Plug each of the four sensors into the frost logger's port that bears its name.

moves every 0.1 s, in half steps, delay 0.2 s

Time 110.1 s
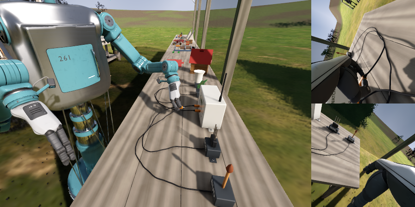C529 R433571321500600500581500441096t515488623i521606624m504606625e358567347 L530593410539592498513496599002t518466607i519443608m507456564e473557488

L554514581505504502500
L556524572504504502500
L554530552
L548530530
L538522512
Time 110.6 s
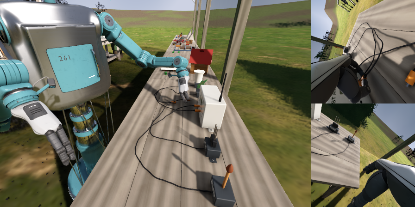C529 R433571321500600500581500441096t515488623i521606624m504606625e358567347 L545596432537593501518492598003t518466607i519443608m507455563e477551497

L530512502i501506496
L516506498i501506497
hold
hold
hold
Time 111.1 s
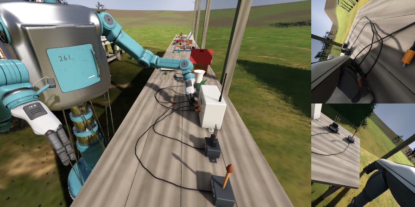C529 R433571321500600500581500441096t515488623i521606624m504606625e358567347 L553600435537593501518492598003t518466607i519443608m507455563e481549493

L504498500
L509498500
L510498498
L510500498
L510500498
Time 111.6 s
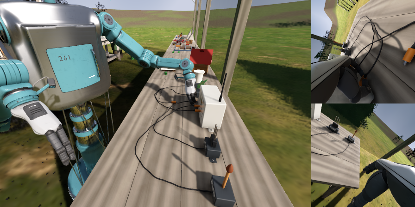C529 R433571321500600500581500441096t515488623i521606624m504606625e358567347 L554600435537593501518492598003t518466607i519443608m507455563e482548492

L509500500
L509500500500498500500t501495497i501506496
Lt501494497i501507496
L506498501t500493496i501508495
Lt500492496i501509495
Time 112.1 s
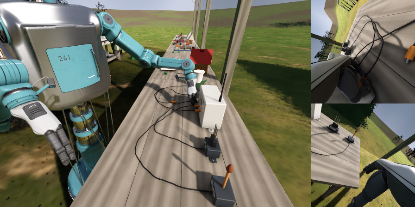C529 R433571321500600500581500441096t515488623i521606624m504606625e358567347 L555600434537593501518492598002t519466606i519443608m507455563e483548490

L505498502500500500500t500491496i502510494
Lt500487494i502513492
L505498502t501480488i503520486m500500501
L507498503t502475484i503523482
L511498505
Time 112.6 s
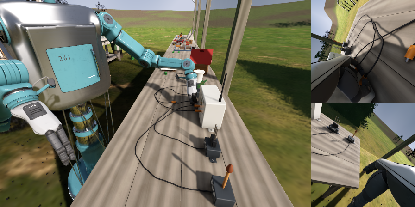C529 R433571321500600500581500441096t515488623i521606624m504606625e358567347 L555600434537593501518492598002t519466606i521443608m507455563e483547490

L515498505t503474483i505525481m500500499
L520496504
L521494503t503476484i506525480
L523492503
L525492502
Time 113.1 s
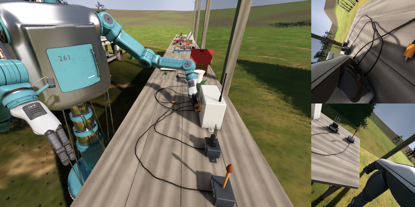C529 R433571321500600500581500441096t515488623i521606624m504606625e358567347 L556601435536593501519492598001t518464606i519442609m507455563e484547489

L527492503
L529490504
L527490503
hold
L514492504
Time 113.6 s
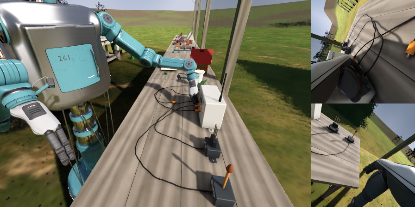C529 R433571321500600500581500441096t515488623i521606624m504606625e358567347 L557601435536593501519492598000t520464605i519442609m507455563e485546487

L508494501
L502494501
L495494502
hold
L497496501
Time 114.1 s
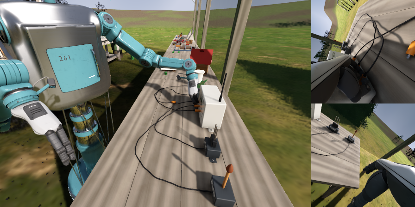C529 R433571321500600500581500441096t515488623i521606624m504606625e358567347 L557600434537593501518492598000t519464605i518442609m507455563e484547488

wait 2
L500496500t501487492i503515491
L502496501t501500500i500501500
Lt500501500i500499500
L502498501t500501500
Lt500502500i500499499
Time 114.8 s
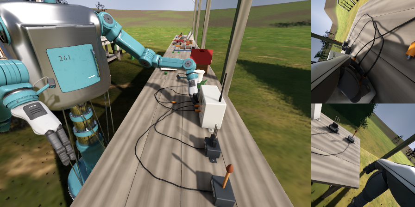C529 R433571321500600500581500441096t515488623i521606624m504606625e358567347 L557600434537593501518492598002t519465606i518441610m507455563e484547489

Lt500503501i500498499
Lt499506501i499494498m500501504
Lt499504500m500501506
Lt499501499i499498499m500500506
L498498499t500499500i500501500m500500506
L496482500m500500506
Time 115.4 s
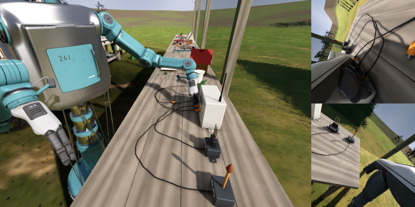C529 R433571321500600500581500441096t515488623i521606624m504606625e358567347 L557600435537593501518492598010t518471607i517435608m507456566e484547489

L489466504t500503500i500497500
L474454510498498499500t499504500
L453452518498494499500
L435460528496490498500
L423474536495488498500
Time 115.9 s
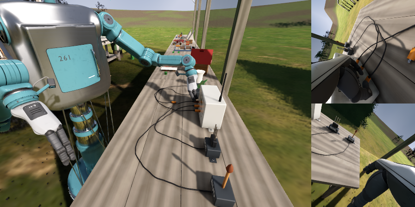C529 R433571321500600500581500441096t515488623i521606624m504606625e358567347 L554593436537593501517492598013t518472606i517433608m507456574e483546494

L418492538493486497500e430512579
L418508538492486499500e424514569
L428526534494488499500e426514555
L443540530496490498500e433514538
L465544520496492498500e449516517
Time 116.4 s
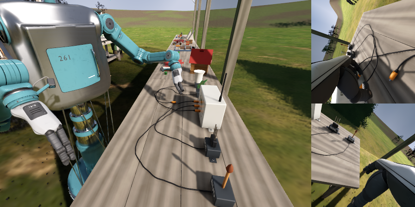C529 R433571321500600500581500441096t515488623i521606624m504606625e358567347 L534588445540592501505497600015t517474606i517432608m507456574e467549515

L483540510
L492526503500498500500
hold
hold
hold
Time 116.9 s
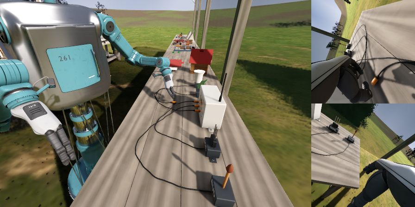C529 R433571321500600500581500441096t515488623i521606624m504606625e358567347 L526598449541591501499500600015t517474606i517432608m507456574e455552520

hold
hold
L503500499
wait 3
L500520500498502499500
L502540501498504499500
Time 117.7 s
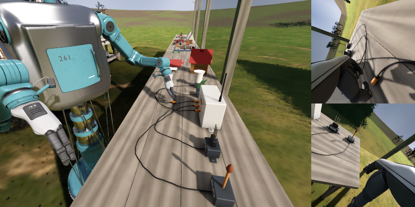C529 R433571321500600500581500441096t515488623i521606624m504606625e358567347 L526598449540591501499499600015t517474606i517432608m507456574e455552520

L502544501500506500500
L500538500t500497500i500503500
L500530500500502500500t500495500i500505500
L498522499i500505500
L500512500t501497500i501505500
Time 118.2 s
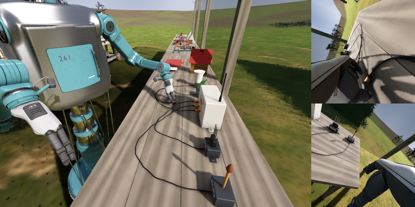C529 R433571321500600500581500441096t515488623i521606624m504606625e358567347 L526606449541591499502500600014t517473606i517433608m507456574e455554518

L500504500i501505500
L500502500t500499500i500505500
Lt500498500i500505500
L500502500t500497500i501505500
Lt500500499i500502499
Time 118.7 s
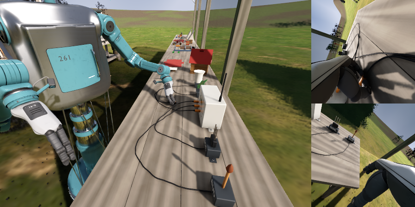C529 R433571321500600500581500441096t515488623i521606624m504606625e358567347 L526609449541591499503500600005t518468606i518441608m507456574e454555517

Lt501496497i501505497m500500498
Lt501491495i502508494m500500497
Lt501490495i502509494m500500497
Lt501490495i502511494m500500497
Lm500500497
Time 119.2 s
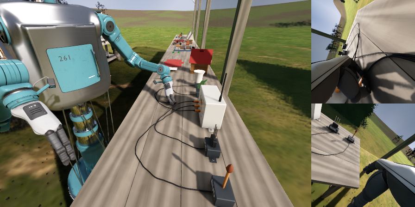C529 R433571321500600500581500441096t515488623i521606624m504606625e358567347 L526610449541591499503500600002t518467606i519443608m507456572e454555517

L501492498m500500497
L502480496m500500497
L504462486
L506450472503502499500m500500497
L510446452508506501500
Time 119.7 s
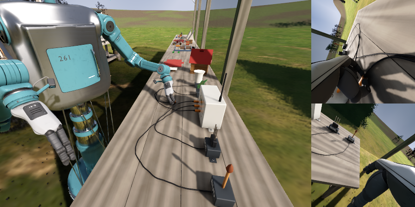C529 R433571321500600500581500441096t515488623i521606624m504606625e358567347 L526608449541591499503500600002t518466606i519443608m507456568e455554517

L514450429512508503500m500500497
L520458410514508502500e562510423
L522468400514510502500e564510404
L525480398514512502500e562502394
L529492395515512500500
